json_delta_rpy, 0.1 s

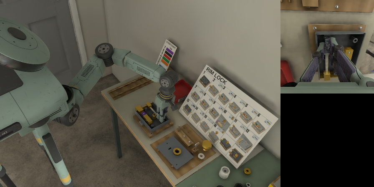R 640 -214 52, -12 0 -99, -99 10 12, 11. Base. Camera 21 -814 1106, 43 55 -72, 77 -63 -1

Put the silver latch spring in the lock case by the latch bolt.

{"arm": {"position": {"x": 0.2, "y": 0.2, "z": -1.8}, "grip": 0.06}}
